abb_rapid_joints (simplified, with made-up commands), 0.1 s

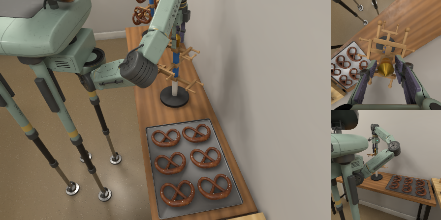R joints 40 119 -55 99 -52 115 -85, 575 131 341, 0 0 -100, 31 95 0, 46. Torso joints 602. Base. Camera 636 -739 871, -8 66 -74, 99 12 0
MoveAbsJ [39.5,119.2,-54.7,98.6,-51.8,115.2,-84.8], v10, fine, tool0;
g_MoveTo 46.3;
Set_torso [602.3];
Set_base [0.0,0.0,0.0];

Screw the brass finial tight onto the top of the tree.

MoveAbsJ [39.2,118.6,-54.3,98.9,-52.4,115.6,-111.6], v30, fine, tool0;
Set_torso [603.3];
Set_base [-0.1,0.1,0.0];
